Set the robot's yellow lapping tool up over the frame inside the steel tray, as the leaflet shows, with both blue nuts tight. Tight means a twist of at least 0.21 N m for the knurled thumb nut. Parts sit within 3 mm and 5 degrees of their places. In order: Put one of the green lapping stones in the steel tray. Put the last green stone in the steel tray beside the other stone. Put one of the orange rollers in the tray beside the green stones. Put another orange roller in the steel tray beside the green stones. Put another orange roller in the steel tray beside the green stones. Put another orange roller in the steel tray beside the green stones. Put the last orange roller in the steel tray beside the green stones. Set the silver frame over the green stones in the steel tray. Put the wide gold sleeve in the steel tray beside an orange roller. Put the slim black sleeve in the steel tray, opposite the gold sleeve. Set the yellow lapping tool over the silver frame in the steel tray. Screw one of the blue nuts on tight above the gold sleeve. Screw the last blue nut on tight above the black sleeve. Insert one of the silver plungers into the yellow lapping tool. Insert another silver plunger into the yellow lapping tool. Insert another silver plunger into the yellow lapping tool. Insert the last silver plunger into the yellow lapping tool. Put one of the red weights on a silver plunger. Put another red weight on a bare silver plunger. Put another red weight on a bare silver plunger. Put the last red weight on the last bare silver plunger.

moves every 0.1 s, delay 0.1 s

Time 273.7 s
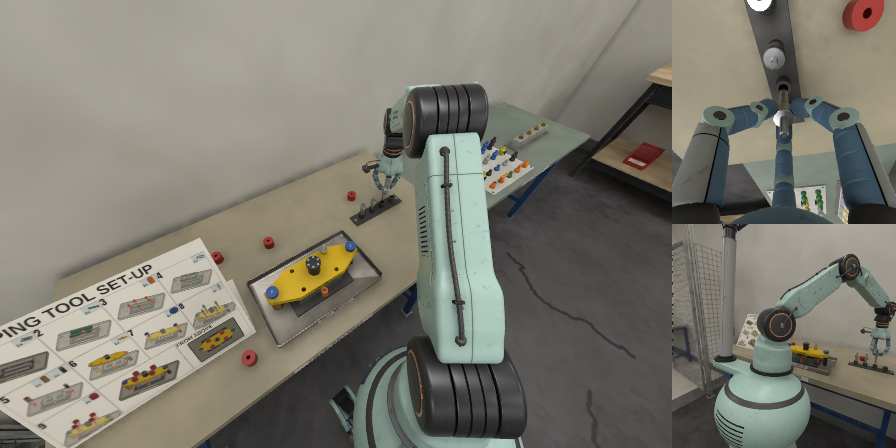C550 R544650418500600500512500599016t500484646i514508646m486508646e538548339

R471467485499495500500
R463476479499495500500
R459486475500494500500
R457494473500494500500
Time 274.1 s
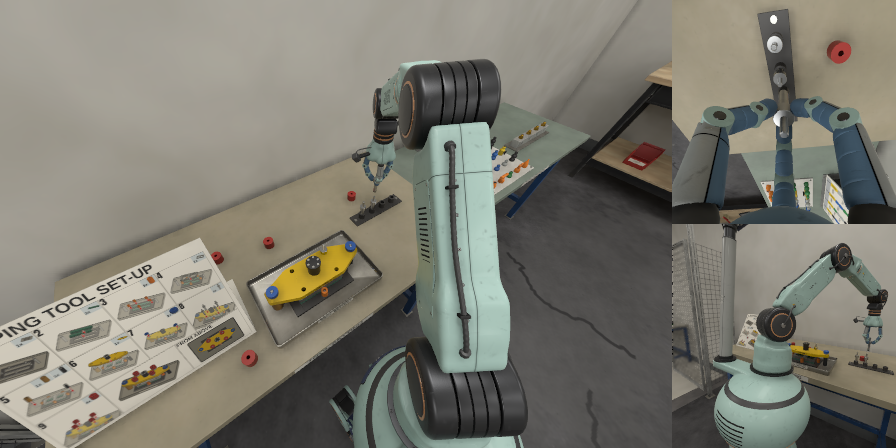C550 R534636412500600500505500600016t500484646i514508646m486508646e533538331

R458498471499494500500
R459499470499493500500
R461500468499493501500
R463500466500494501500
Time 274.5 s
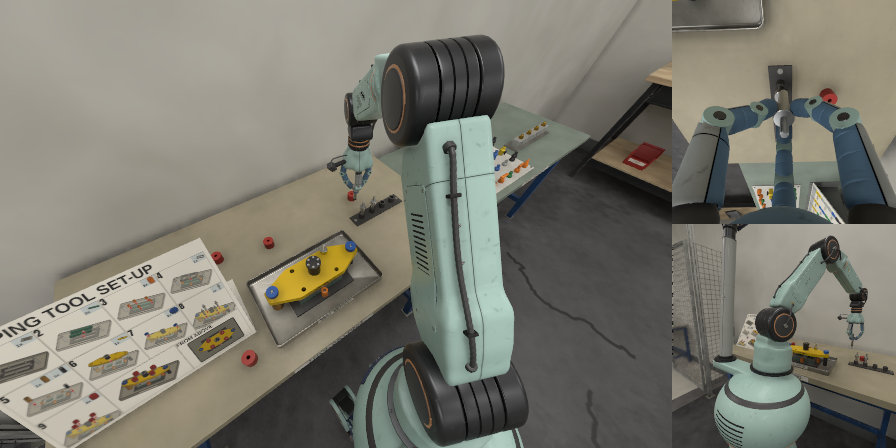C550 R513634398501600500494500600016t500484646i514508646m486508646e525531322

R464499465500494500500
R465499463499493500500
R466500462499493501500
R467500460499493501500
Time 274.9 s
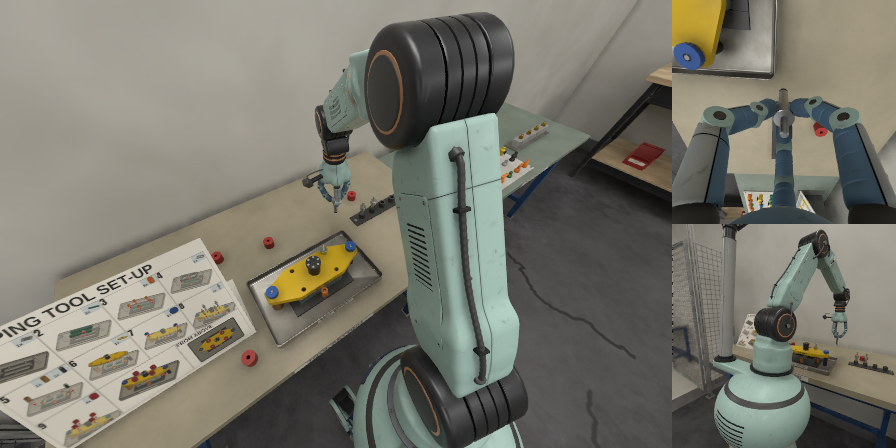C550 R497634383501600501484499599016t500484646i514508646m486508646e520525312

R470500460500494500500t500513494m518489489
R471500458500494500500
R473499458499494501500
R475499457499494501500
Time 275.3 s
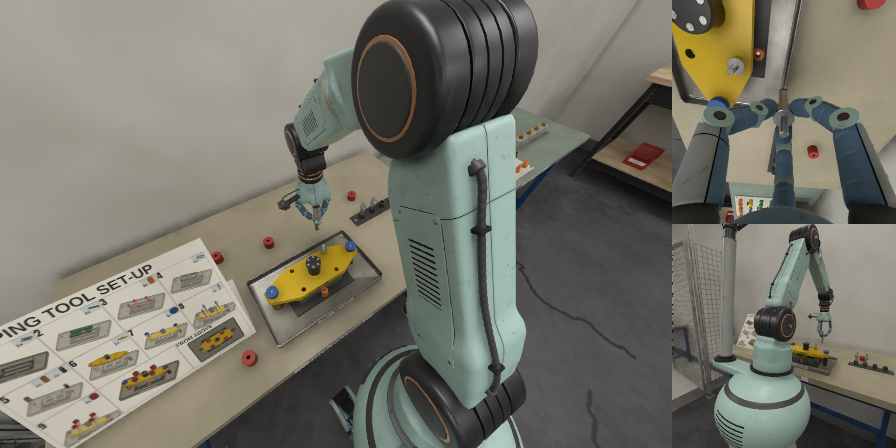C550 R483634365501600501474499597016t500484646i514508646m486508646e517521302

R478501459499494500500
R480502461499495500500
R483503465499496501500
R487504471499497501500
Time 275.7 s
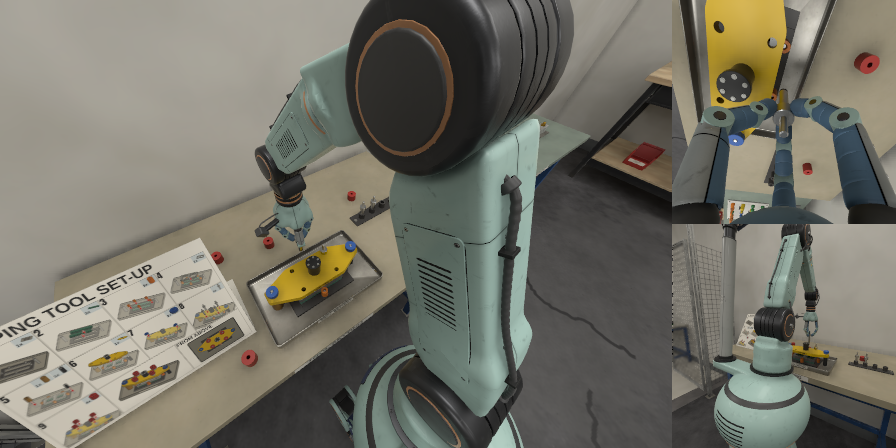C550 R473634347501600501466499594016t500484646i514508646m486508646e516518294

R491507477499498500500
R494508484500498500500
R497505492
hold
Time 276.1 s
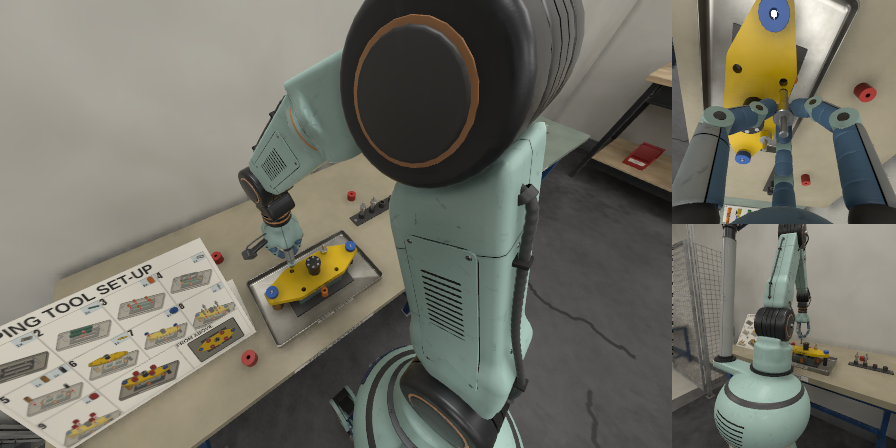C550 R468637336501600501462500593016t500484646i514508646m486508646e515517291

R500500500
hold
R500501500499500500500
R500504501
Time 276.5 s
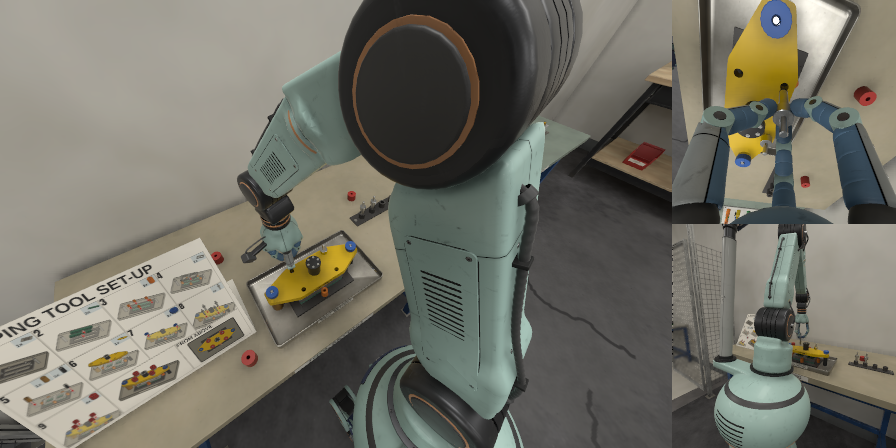C550 R468638336501600501462500593016t500484646i514508646m486508646e515517291

R499506502
R499507501500500501500
R500507500
R501506500
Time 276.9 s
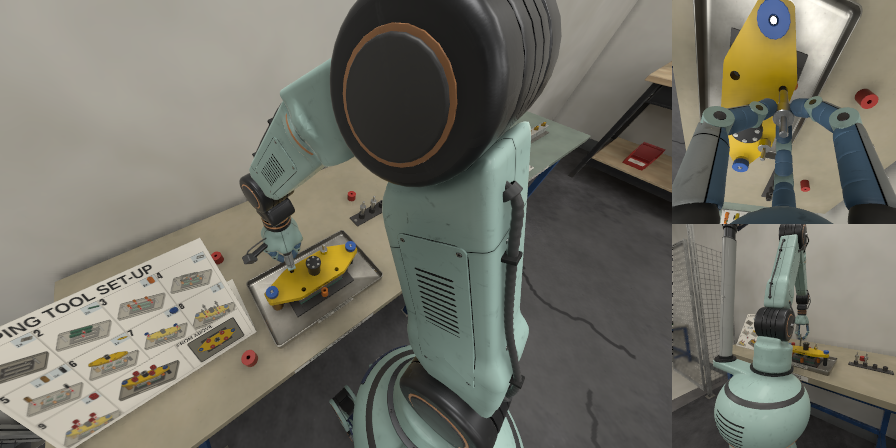C550 R468640336500600500462500593016t500484646i514508646m486508646e514518292

R500504500
R500504500
R500504499
R500505500
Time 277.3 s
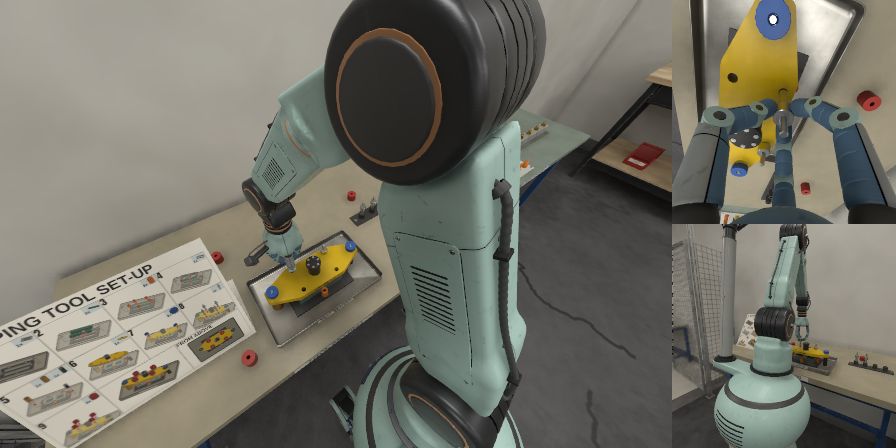C550 R468643336500600500462500593016t500484646i514508646m486508646e513518293

R500507500
R500509500
R500510500t500514493i482489488
R500513500
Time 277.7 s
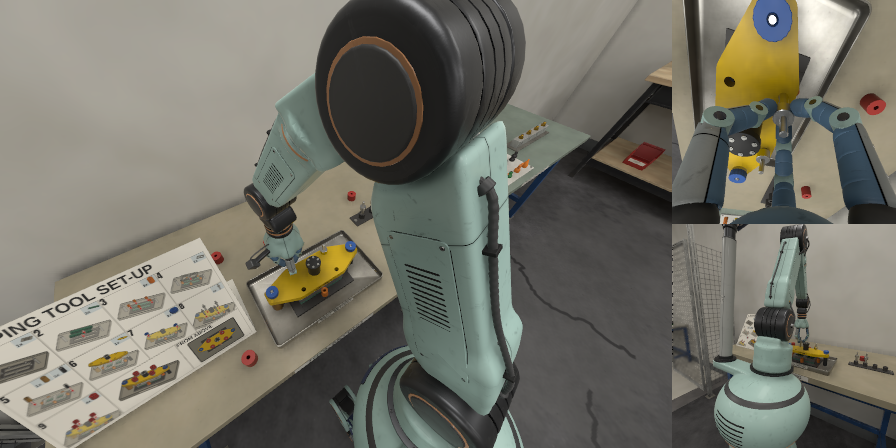C550 R468645336500600500462500593016t500484646i514508646m486508646e511519295

R500515500
R500513500
R500508500
R500504499
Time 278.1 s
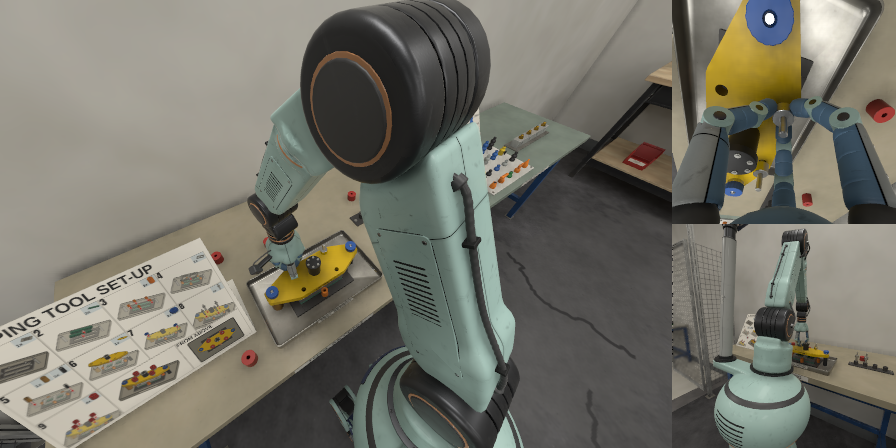C550 R468652336500600500462500593016t500484646i513508646m486508646e509522298

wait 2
R500501500t500511495i487492492m514492492
Rt500504499i495497498m505497498
Rt500499500i501500500m499500500
Rt500497500i502501500m497501500
Rt500495500i504502500m496502500
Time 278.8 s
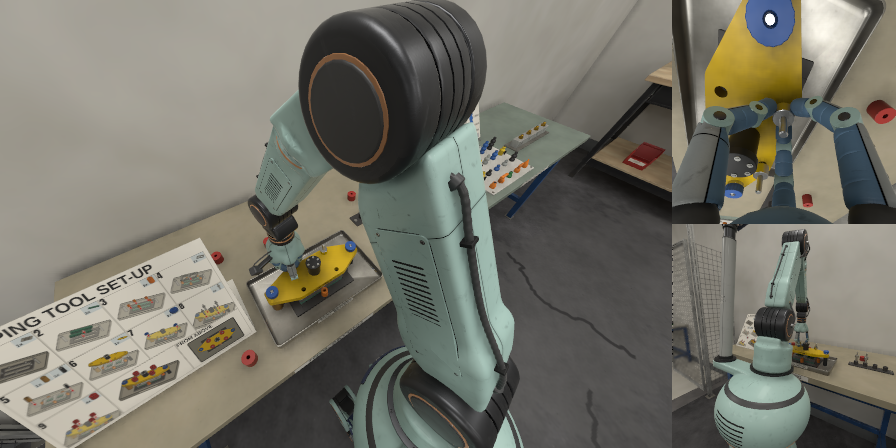C550 R468652336500600500462500593017t500483646i514508646m486508646e508522298

Rt500492500i507504500m493504500
Rt500494500
Rt500497500m496503500
Rm499501500
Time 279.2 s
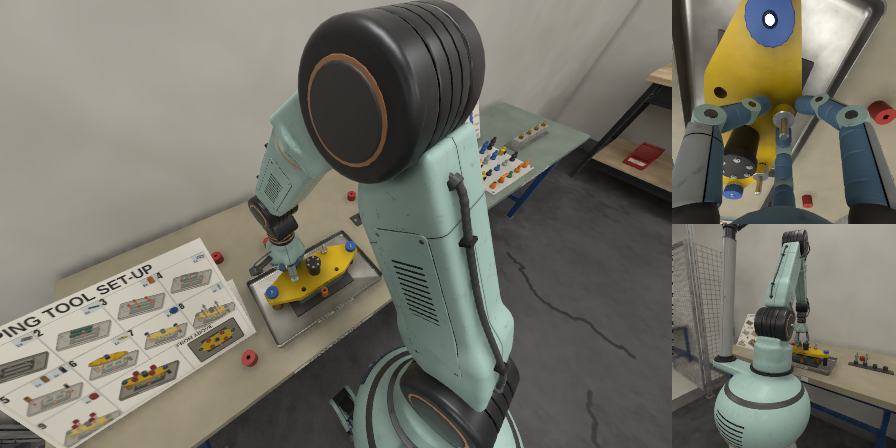C550 R468652336500600500462500593029t500476646i519511646m480511646e508522298

hold
hold
R500490500t500498500i502501500m498501500
R500479500
R503471502t500498500
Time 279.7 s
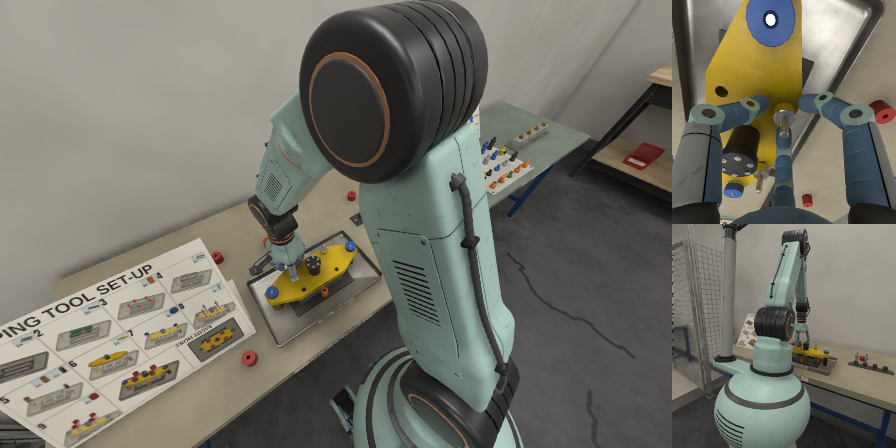C550 R468651336500600500462500593035t500475646i522513646m478513646e509521297

R507469508500502500500
R517475520500504499500
R528485532500505499500
R533493538500507500500
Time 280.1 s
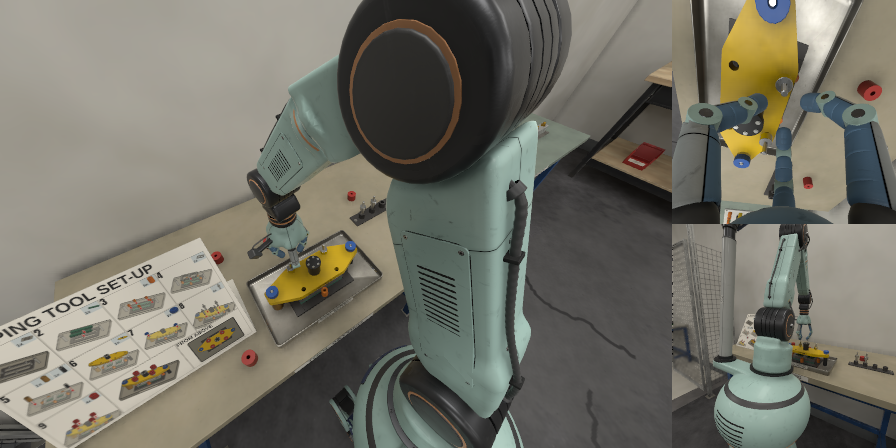C550 R472638340500600500465500594039t500473646i524513646m476513646e516517293

R534497540500507500500
R534499539500507499500
R534500539500508499500
R534500540501508499500
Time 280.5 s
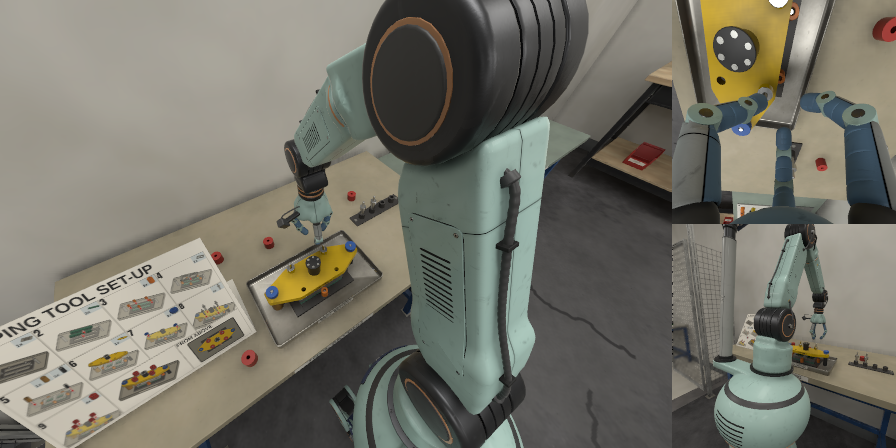C550 R487636357499600499475500597039t500473646i524513646m476513646e519518298

R534501539501508499500
R535501539501508499500
R534500539500508499500
R535500540500508499500
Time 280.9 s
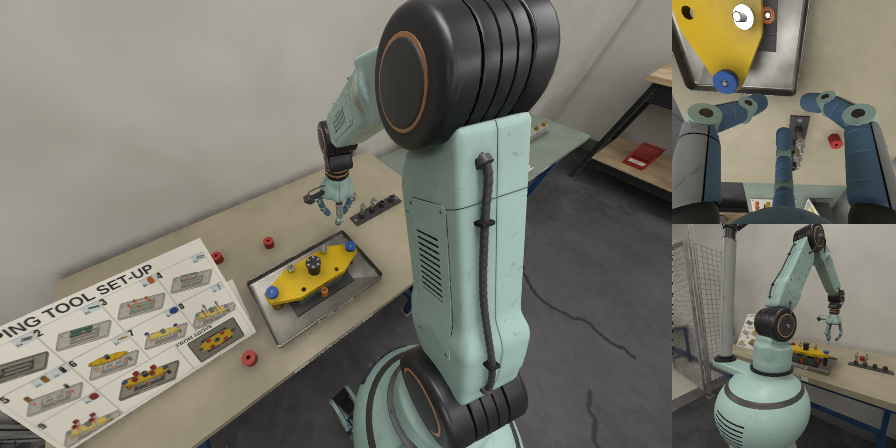C550 R502636374500600500487500599039t500473646i524513646m476513646e523522307

R534501540501508500500
R534501539501508500500
R534501539501508499500
R533504537501507499500
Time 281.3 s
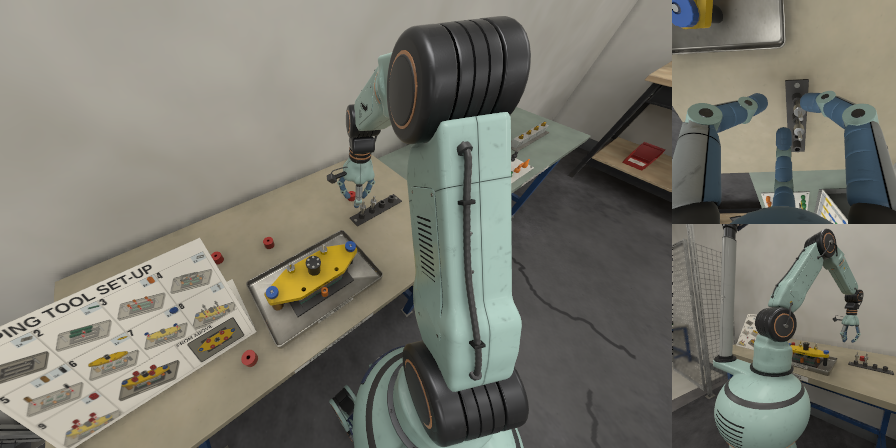C550 R517636392499600499499501600039t500473646i524513646m476513646e527528318

R530508535501507499500
R525513529501506500500
R520518523501504500500
R512520514501503499500
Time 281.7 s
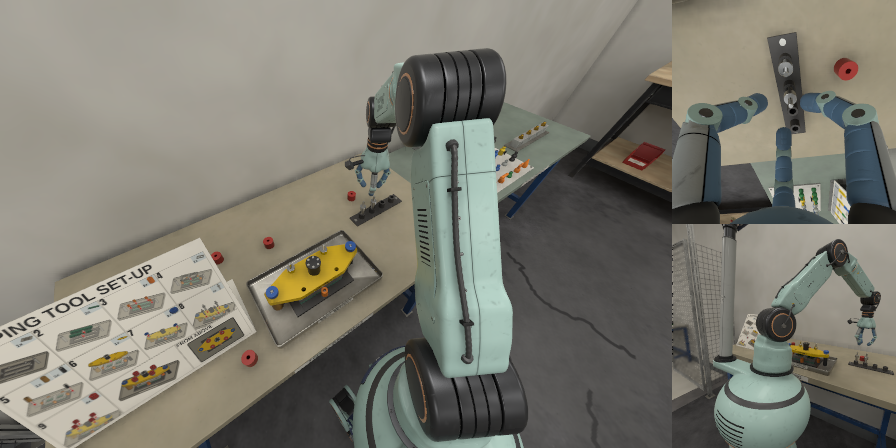C550 R531640407500600499510501600039t500473646i524513646m476513646e532537330

R506520507501503499500
R502513503
R501504500500500500500
hold
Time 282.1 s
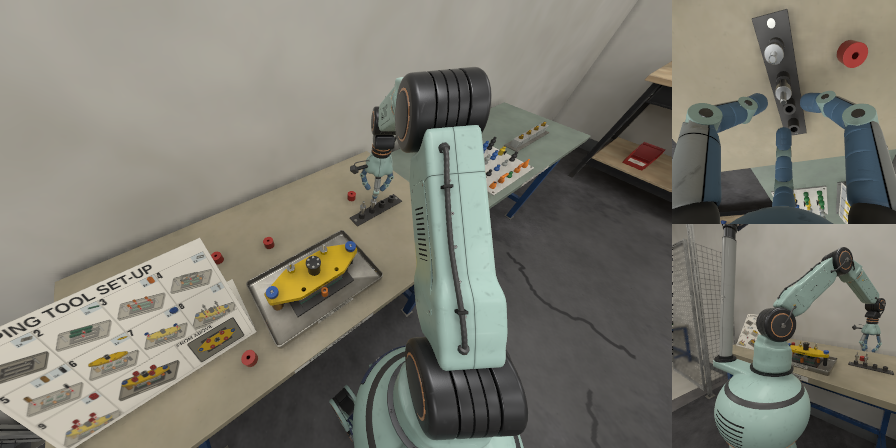C550 R534647411500600500514500599039t500473646i524513646m476513646e534542335

hold
R499510500t500501500i499500500m501500500
R499520500t500504499i495497498m505497498
R500524500500500501500t500503500i497499500m503498500
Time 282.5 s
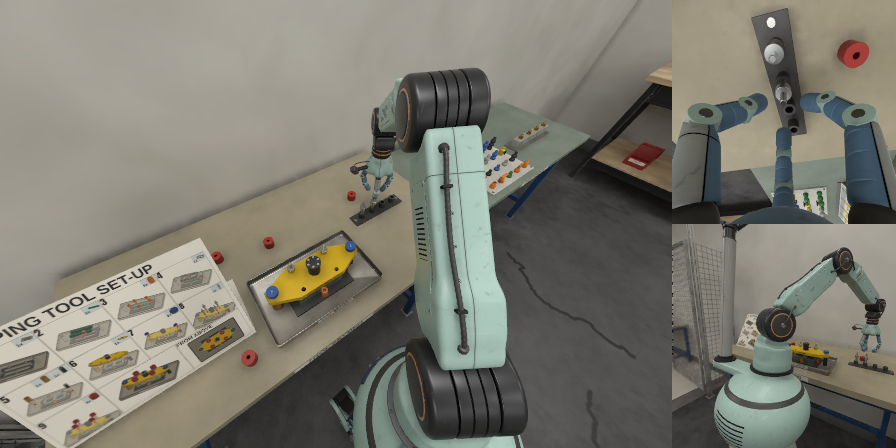C550 R534649411500600500513500599039t500473646i524513646m476514646e534543336

R500523500t500505499i493496498m507496498
R500518500t500500501i500500501m500500501
R500513500t500505499i494497498m506497498
R500507500t500499501i502501501m498501501
